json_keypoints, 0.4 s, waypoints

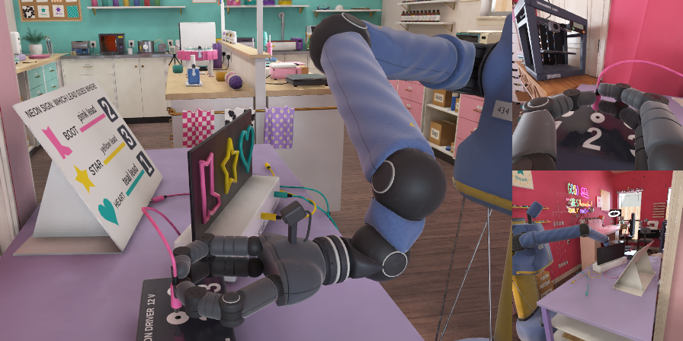R 1064 220 101, 99 -17 -1, -17 -98 3, 2, tips 0 -14 159, 15 9 161, -15 12 161. Base. Camera 1203 697 391, -43 -85 -30, -89 46 -1
{"arm": {"points": [945.9, 240.2, 102.5, 1066.1, 230.5, 101.1, 1062.2, 208.6, 101.7], "thumb": [0.0, -14.0, 159.4], "index": [15.2, 9.5, 160.5], "middle": [-15.2, 12.0, 161.0]}, "base": [0.0, 0.0, 0.000]}

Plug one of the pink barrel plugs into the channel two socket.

{"arm": {"points": [946.5, 236.7, 101.4, 1066.4, 226.0, 98.6, 1063.0, 206.3, 99.3], "thumb": [0.0, 2.7, 148.2], "index": [15.2, -2.4, 153.3], "middle": [-15.2, -2.2, 152.7]}}
